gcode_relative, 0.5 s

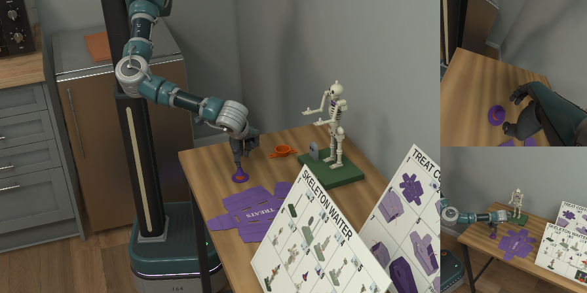R 308 -507 894, 0 -1 -100, 26 97 -1, 46, tips 15 16 124, 24 77 126, 6 77 126, -10 40 66, -21 39 60. Base. Camera 356 -2111 1903, -6 86 -51, 100 2 -8

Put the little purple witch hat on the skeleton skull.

G91 G1 X-7.3 Y1.8 Z-20.0 A0.2 B-0.2 C1.3 S45.6
